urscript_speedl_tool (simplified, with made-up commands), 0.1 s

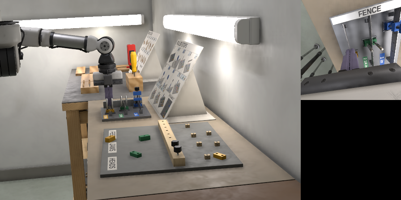R -178 352 1648, 0 100 0, 99 0 13, 0. Base. Camera 404, -1 21 98, 100 5 0

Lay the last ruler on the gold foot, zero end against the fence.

speedl(in_tool([0.001, 0.001, 0.019, 0.00, 0.00, 0.00]), a=5)
rq_move(255)
set_base([0.000, 0.000, 0.00])
